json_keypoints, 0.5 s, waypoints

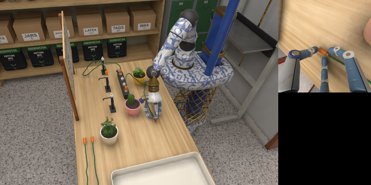R 420 402 22, 6 49 -87, -10 -86 -49, 31, tips 0 -28 146, 18 10 147, -18 10 146. Base. Camera 752 1067 953, -23 -66 -71, -96 28 5
{"arm": {"points": [412.4, 343.5, 126.1, 422.2, 424.1, 34.2, 416.9, 380.4, 9.2], "thumb": [0.0, -28.2, 146.2], "index": [17.9, 10.0, 147.0], "middle": [-18.5, 10.3, 146.5]}, "base": [0.0, 0.0, 0.000]}

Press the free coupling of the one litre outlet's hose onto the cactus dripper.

{"arm": {"points": [412.7, 345.2, 117.1, 422.9, 427.6, 26.3, 417.2, 380.6, -0.6], "index": [20.3, 16.2, 147.8], "middle": [-18.0, 14.6, 148.5]}, "base": [0.2, -0.4, -0.001]}
